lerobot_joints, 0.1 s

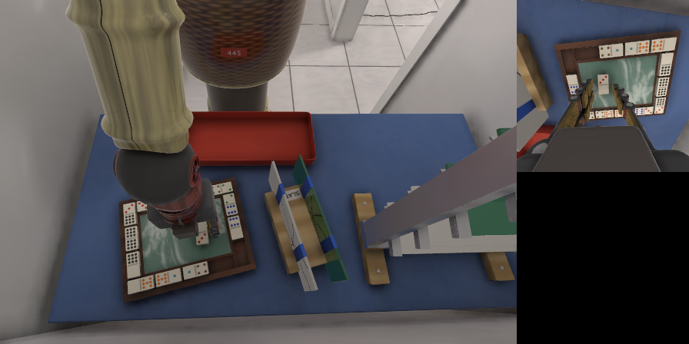R joints 8 28 58 66 0 26 -16, 590 -77 825, 1 0 -100, 14 -99 0, 40. Torso joints 354. Base. Camera 719 15 1374, -41 5 -91, 5 100 4
{"j1.pos": 7.9, "j2.pos": 28.2, "j3.pos": 58.4, "j4.pos": 66.3, "j5.pos": 0.1, "j6.pos": 26.4, "j7.pos": -16.0, "grip.pos": 30, "t1.pos": 354.3, "forward.pos": 0.0, "left.pos": 0.0, "turn_left.pos": 0.0}

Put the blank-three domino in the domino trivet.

{"j1.pos": 8.1, "j2.pos": 28.2, "j3.pos": 58.3, "j4.pos": 66.3, "j5.pos": 0.1, "j6.pos": 26.4, "j7.pos": -16.2, "grip.pos": 30, "t1.pos": 354.4, "forward.pos": -0.1, "left.pos": -0.2, "turn_left.pos": 0.0}
